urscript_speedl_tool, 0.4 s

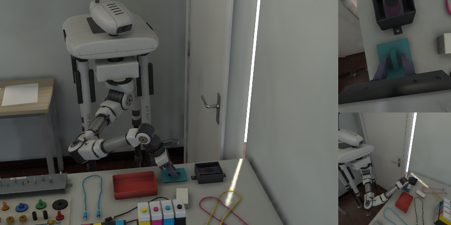R 15 1034 1421, 49 87 7, 15 0 -99, 34. Camera 1059, 0 47 88, 100 0 0

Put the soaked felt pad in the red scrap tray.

speedl(in_tool([0.048, 0.002, -0.062, 0.00, 0.00, 0.00]), a=5)
rq_move(177)
